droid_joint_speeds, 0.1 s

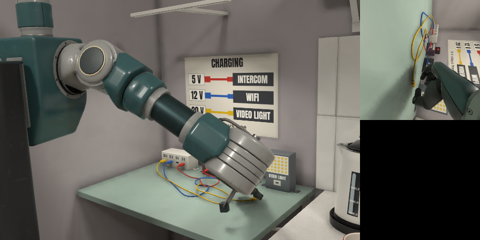R joints -20 59 -7 101 15 -9 -19, 493 -406 21, 64 -45 -63, 62 78 7, 14, tips 18 27 107, 17 68 108, 7 44 74, -10 41 66, -21 39 60. Torso joints 853. Base. Camera -595 -589 455, 92 36 -17, 35 -93 -5

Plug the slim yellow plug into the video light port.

[0.22, 0.08, -0.38, -0.25, 0.02, 0.33, -0.04, 0.85, 0.000, 0.000, 0.000, 0.000, 0.000, 0.000, 0.000, 0.000, 0.000, 0.000, 0.000, 0.000, 0.000, 0.000, 0.000, -0.001, 0.000, 0.000, 0.00]
